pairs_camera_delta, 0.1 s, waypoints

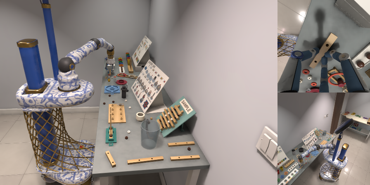R -295 -219 1916, -5 89 45, 99 -2 16, 13, tips 0 -22 146, 6 7 144, -9 7 144. Base. Camera 701, 5 -89 -45

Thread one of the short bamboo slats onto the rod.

position x=+12 y=-22 z=-45 rotation rx=+0.1 ry=+0.0 rz=+0.0 grip=-12 thumb thumb_x=+0 thumb_y=+9 thumb_z=-4 index index_x=-5 index_y=-6 index_z=-4 middle middle_x=+4 middle_y=-4 middle_z=-2 | base forward=+0 left=+0 turn_left=+0.0
